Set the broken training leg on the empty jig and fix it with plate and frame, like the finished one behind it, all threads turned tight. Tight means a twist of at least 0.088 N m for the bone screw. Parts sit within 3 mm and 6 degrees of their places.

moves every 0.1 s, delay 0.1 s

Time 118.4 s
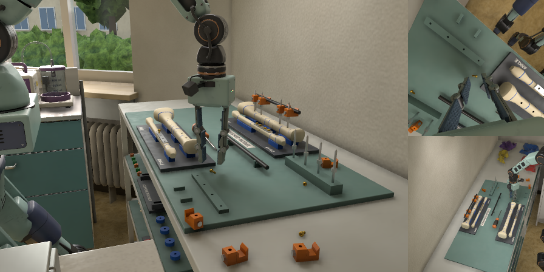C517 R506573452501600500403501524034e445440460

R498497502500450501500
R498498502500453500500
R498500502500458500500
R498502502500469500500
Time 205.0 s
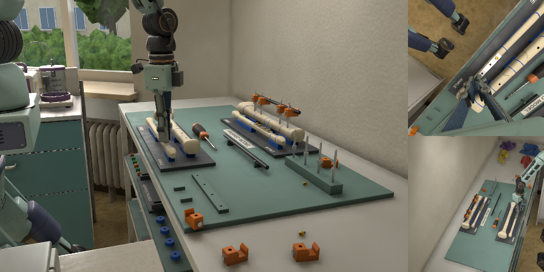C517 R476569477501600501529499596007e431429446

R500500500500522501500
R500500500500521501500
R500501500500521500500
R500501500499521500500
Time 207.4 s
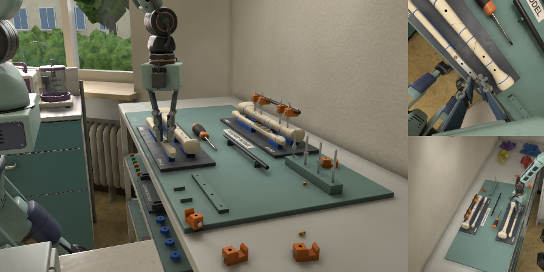C517 R476569477501600500599499488015e428428456

R500494500
R500485500
R500473501
R500465501
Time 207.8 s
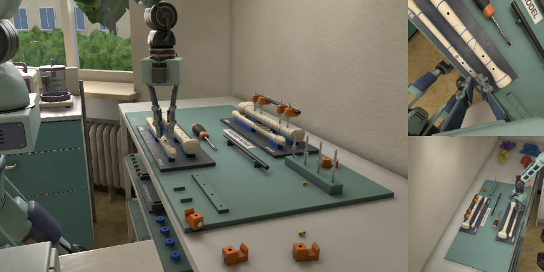C517 R476564477501600500599499488015e426427455

R500459500
R500459500
R500465500
R500471500
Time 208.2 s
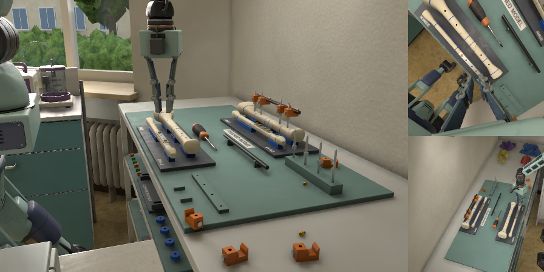C517 R476547477501600500599499488015e413422452

R500480500
R500487500
hold
R500499500
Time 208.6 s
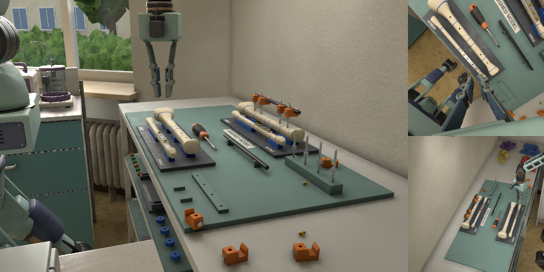C517 R476539477501600500599499488016e407420451

hold
hold
B502498500
B507492500
R501500500 B514483500
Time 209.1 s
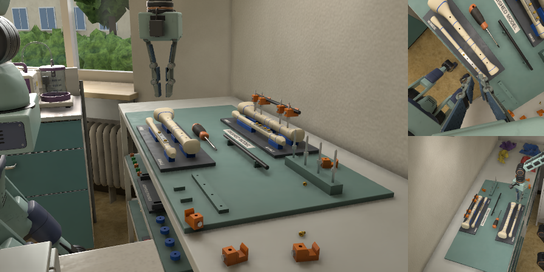C517 R476539477501600500599499488016e408420451

B520476500
B523472500
B523472500
B521475500
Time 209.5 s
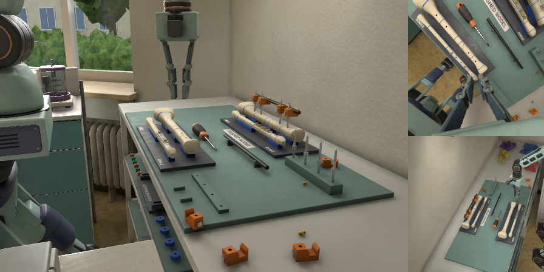C517 R488539470501600500599499488016e418420445

B516482500
B509490500
hold
hold
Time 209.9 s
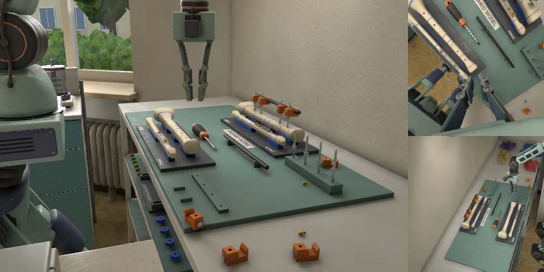C517 R497539466500600500599500488016e428420439

hold
hold
hold
R506494497500500500518
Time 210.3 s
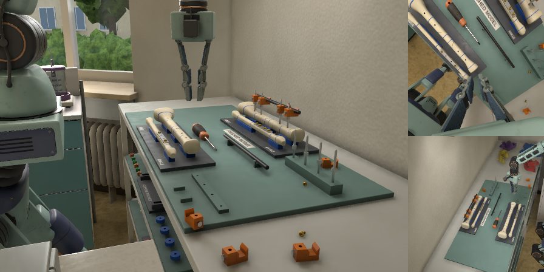C517 R496539466501600500599499488016e427420439

R514490492500501500500
R527498483500502500500
R539510477500503500500
R546520473500504500500
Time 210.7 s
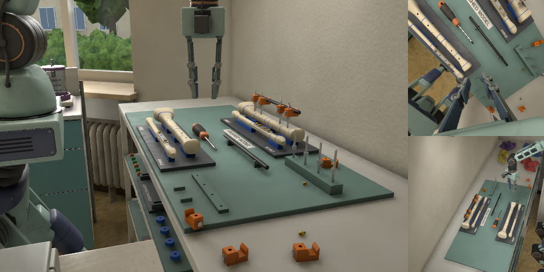C517 R504537461501600500599499486033e431421439

R547525472500505500500
R546527472500506499500
R546527473500506499500
R546527473500505499500
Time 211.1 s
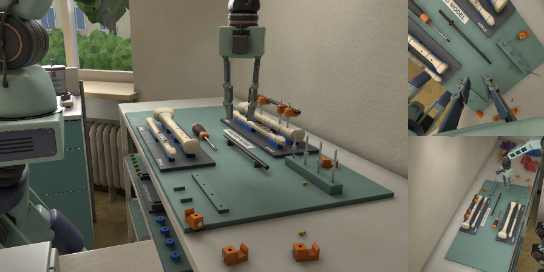C517 R525548449500600500598500479033e450429438

R546528473500505499500
R545529473500505499500
R542530475500504499500
R538530478500503498500
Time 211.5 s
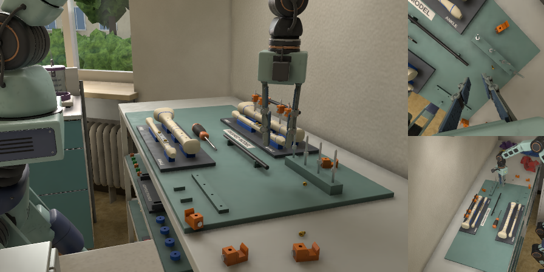C517 R545560438499600500596501472034e469442434

R531528482500503498500
R520522489
R510516495
R504508499
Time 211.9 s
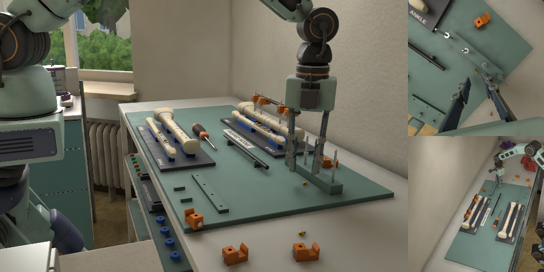C517 R556572431500600501595500468034e480455431

hold
hold
hold
hold
